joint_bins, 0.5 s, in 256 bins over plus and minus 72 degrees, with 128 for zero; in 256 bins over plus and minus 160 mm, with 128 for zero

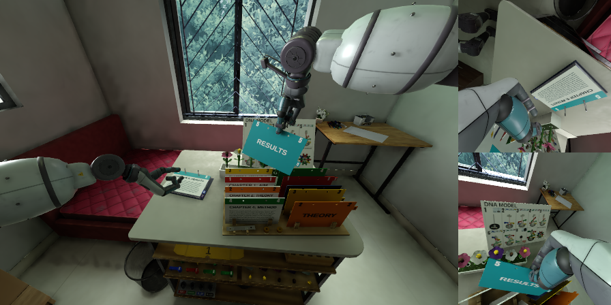R joints 146 44 -101 100 86 -93 102, 769 -192 346, -11 25 -96, 66 -70 -26, 0, tips 21 50 152, 25 66 155, 9 56 78. L joints 109 69 -91 111 -69 34 3, 756 221 138, 77 -62 -14, 42 33 85, 7, tips 21 -39 153, 24 -78 155, 9 -54 93. Torso joints 381. Base. Head 0 32. Camera 242 1 573, 85 0 -53, 0 -100 0

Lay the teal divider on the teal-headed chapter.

122 110 133 108 154 121 165 0 128 128 128 128 128 128 128 128 128 94 119 163 106 194 147 34 14 128 128 128 128 128 128 128 128 128 127 128 128 128 128 128
